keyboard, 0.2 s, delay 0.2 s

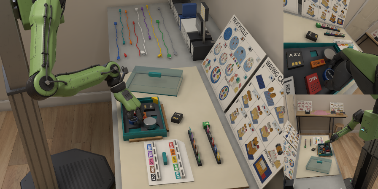R -81 933 1225, -2 100 5, 72 5 -69, 31, tips 15 23 124, 23 69 125, 6 70 125, -10 43 56. Base. Camera 1789, -3 55 83, 100 5 0

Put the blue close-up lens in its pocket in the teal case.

> z2 thumb 0 -8 2 index 0 6 1 middle 0 5 1
